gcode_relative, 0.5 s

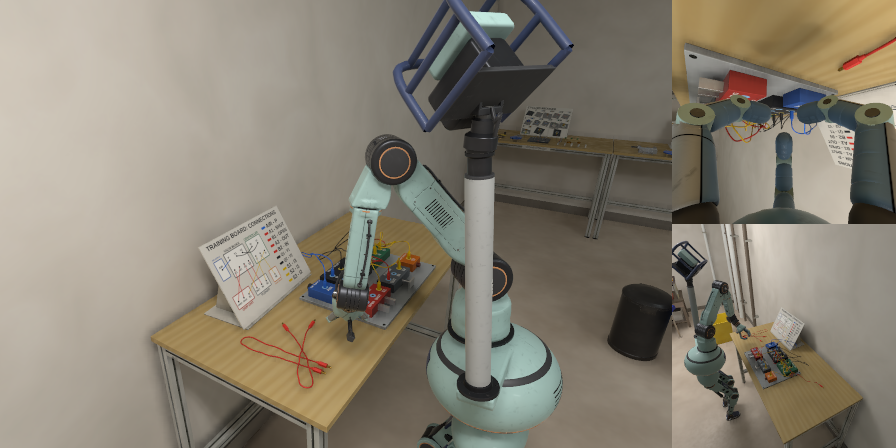R 341 48 921, 43 -60 -67, 90 23 36, 29, tips 0 -22 133, 19 11 132, -19 11 132. Base. Camera -208 976 1661, 49 -78 -39, -85 -53 0

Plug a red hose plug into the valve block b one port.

G91 G1 X5.7 Y1.6 Z-0.1 A-3.1 B8.4 C5.5 S19.8
M100 (thumb) 0.0 4.7 -1.3
M100 (index) -5.4 -3.4 -1.8
M100 (middle) 5.4 -3.5 -2.0
